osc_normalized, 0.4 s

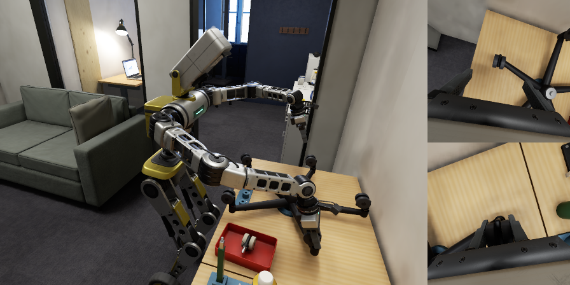R 656 -280 114, 39 -3 -92, -6 -100 0, 42. L 577 269 255, 38 2 -92, 6 -100 0, 110. Base. Camera 513 -985 767, -29 85 -44, 94 33 3

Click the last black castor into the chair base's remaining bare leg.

[-0.002, 0.005, 0.094, 0.000, 0.000, 0.000, 0.41, 0.000, 0.000, 0.000, 0.000, 0.000, 0.000, -1.00, 0.000, 0.000, 0.000]
